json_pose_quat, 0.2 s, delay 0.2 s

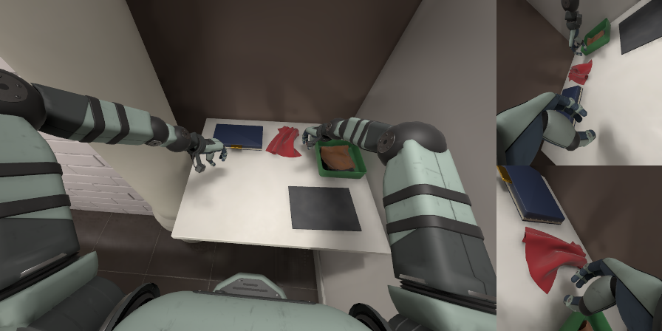R 688 -203 65, 0 0 -100, 95 31 0, 22, tips 12 22 104, 20 56 105, 6 57 105, -8 34 55. L 526 148 127, 1 0 -100, -75 66 -1, 24, tips 13 -21 104, 20 -58 106, 5 -58 106, -8 -33 56. Base. Head 5 54. Camera 129 6 670, 58 5 -82, 8 -100 0
{"right": {"position": [0.688, -0.203, 0.065], "rotation": [0.003, -0.586, -0.810, -0.001], "gripper": 0.022, "thumb": [0.012, 0.022, 0.104], "index": [0.020, 0.056, 0.105], "middle": [0.006, 0.057, 0.105], "ring": [-0.008, 0.034, 0.055]}, "left": {"position": [0.526, 0.148, 0.127], "rotation": [0.004, -0.412, 0.911, -0.003], "gripper": 0.024, "thumb": [0.013, -0.021, 0.104], "index": [0.020, -0.058, 0.106], "middle": [0.005, -0.058, 0.106], "ring": [-0.008, -0.033, 0.056]}, "base": [0.000, 0.000, 0.000], "head": [0.080, 0.949]}

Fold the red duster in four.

{"right": {"position": [0.688, -0.200, 0.063], "rotation": [0.005, -0.580, -0.815, 0.002], "middle": [0.006, 0.056, 0.105]}, "left": {"position": [0.530, 0.145, 0.126], "rotation": [0.003, -0.416, 0.910, -0.003], "index": [0.020, -0.059, 0.105], "middle": [0.006, -0.059, 0.105], "ring": [-0.008, -0.033, 0.055]}}
